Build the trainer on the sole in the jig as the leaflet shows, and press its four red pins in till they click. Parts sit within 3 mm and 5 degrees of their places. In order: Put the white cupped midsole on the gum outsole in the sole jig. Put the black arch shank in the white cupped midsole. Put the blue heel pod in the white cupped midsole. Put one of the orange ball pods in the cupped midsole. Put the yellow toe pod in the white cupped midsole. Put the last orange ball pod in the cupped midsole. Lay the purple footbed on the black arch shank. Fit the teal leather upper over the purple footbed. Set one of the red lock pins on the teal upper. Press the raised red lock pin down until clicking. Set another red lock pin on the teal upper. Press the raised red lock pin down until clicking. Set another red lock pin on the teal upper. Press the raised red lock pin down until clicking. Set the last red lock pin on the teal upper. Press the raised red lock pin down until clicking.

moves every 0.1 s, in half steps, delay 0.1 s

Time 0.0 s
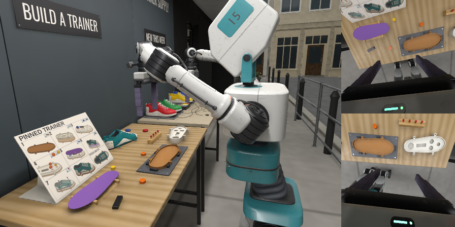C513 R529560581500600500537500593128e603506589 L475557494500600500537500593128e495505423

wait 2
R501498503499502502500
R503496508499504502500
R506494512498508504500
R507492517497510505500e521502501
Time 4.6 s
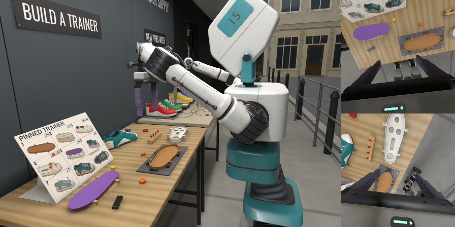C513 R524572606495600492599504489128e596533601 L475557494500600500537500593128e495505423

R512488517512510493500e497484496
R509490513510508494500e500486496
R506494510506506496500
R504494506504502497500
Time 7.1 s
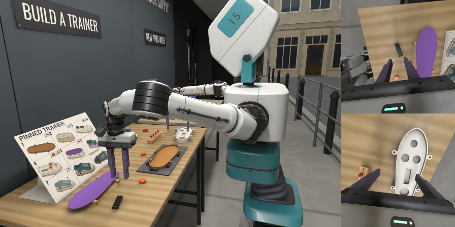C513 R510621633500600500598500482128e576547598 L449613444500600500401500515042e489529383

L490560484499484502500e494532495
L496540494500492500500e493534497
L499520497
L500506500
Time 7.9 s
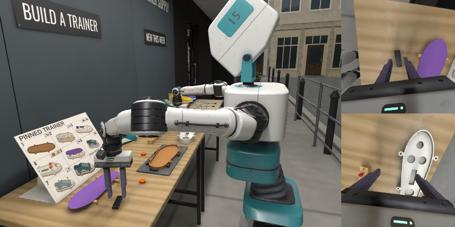C513 R510621633500600500598500482128e578547599 L447626441500600500400500504042e488535382

R554498490
R559502488
R549510490498498499500
R535516492
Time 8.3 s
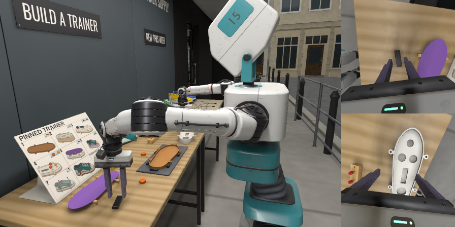C513 R522621631500600501599500483128e592547602 L447626441500600500400500504042e488535382

R520526494
R510534498
R503536499500500500500
R500530500
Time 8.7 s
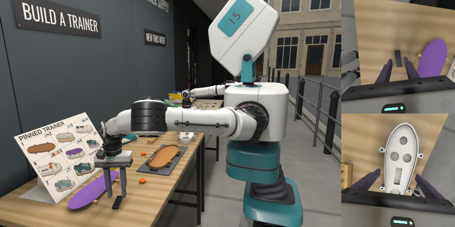C513 R526627630500600500599500484128e595549602 L447626441500600500400500504042e488535382

R500516500
hold
hold
R500500500500500500460
R500500500500500500460
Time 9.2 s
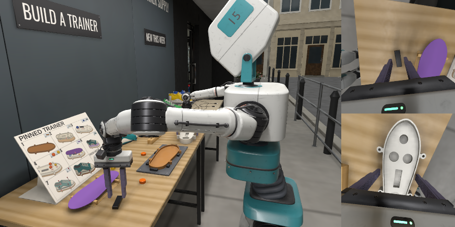C513 R526630630500600500599500484128e594550602 L447626441500600500400500504042e488535382

R500500500500500500460
hold
R500500500500500500460
R500500500500500500460
R500500500500500500490
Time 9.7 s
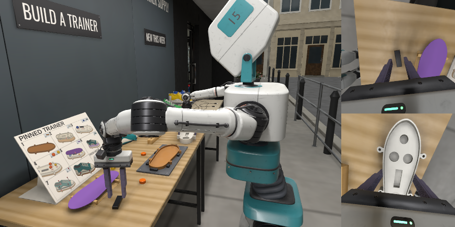C513 R526630630500600500599500484103e594550602 L447626441500600500400500504042e488535382

R500500500500500500490
R500500500500500500490
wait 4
R498480499e501488498
R497458492e504482500
R491442469e504478500
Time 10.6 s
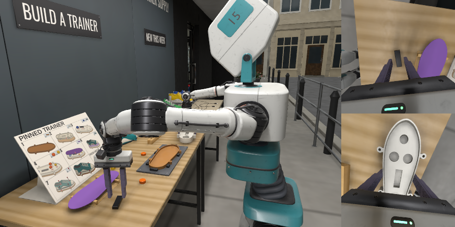C513 R525626629500600500599500484103e595548602 L447626441500600500400500504042e488536382

R486438447500502500500
R479446428503504499500
R475462417501504498500
R472474409501504498500
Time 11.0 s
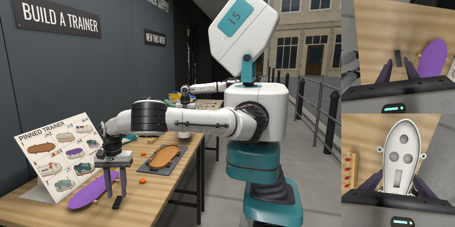C513 R521614614500600502598500481103e595544602 L447626441500600500400500504042e488536382

R472482407500506500500
R472488407500504500500
R473492407501504498500
R472496405501504498500e456486490
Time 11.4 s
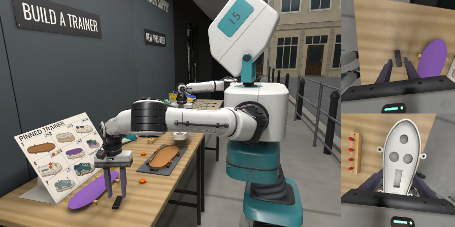C513 R515611594501600503597500477103e589542601 L447626441500600500400500504042e488536382

R472498405502504501500e455482487
R472500405502506501500
R472500405
R472502407500504500500
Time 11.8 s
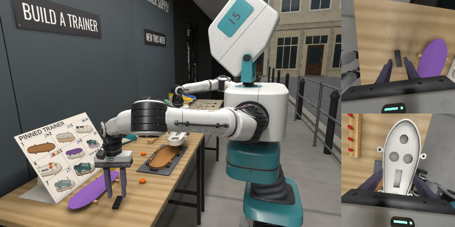C513 R508611572501600505597500474103e577539598 L447626441500600500400500504042e488536382

R472504407502506501500
R472504405
R472506407500504500500e434492462
R473512412501504498500e436494458
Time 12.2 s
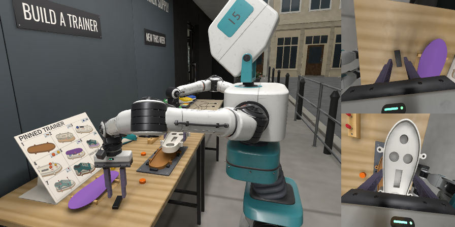C513 R502612551502600506595500470103e562538590 L447626441500600500400500504042e488535383

R477518423502504501500e444500460
R486526451
R493528481
R499520497498500499500
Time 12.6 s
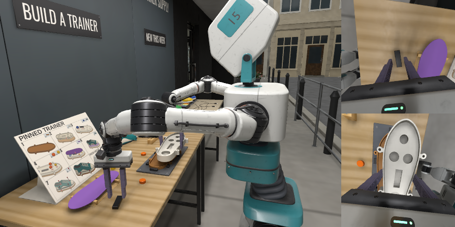C513 R499618540502600507595501469103e553539584 L447626441500600500400500504042e488536382

L500500500
hold
hold
R481502507
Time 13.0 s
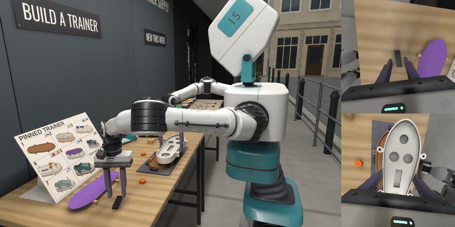C513 R499619540502600507595500468103e553540584 L447626441500600500400500504042e488536382

R464506511
R459510511
R464512510
R479516503
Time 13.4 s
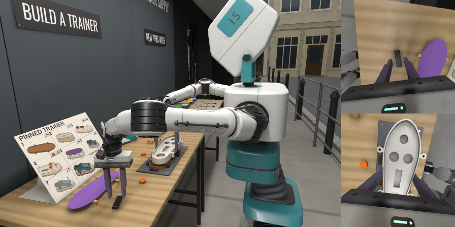C513 R491621542503600506595499468103e549542581 L447626441500600500400500504042e488536382

R490518497
R494512490
R496506485499498502500
R498508490496498503500
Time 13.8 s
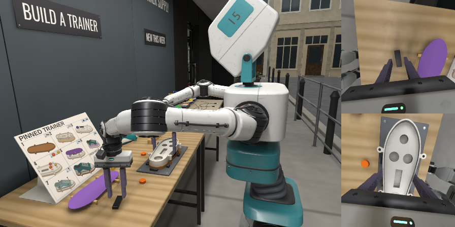C513 R489624541502600506595500469103e548543580 L447626441500600500400500504042e488536382

R500512500492500503500
R501514503492502503500
R502512501495500502500
R500508500497500501500
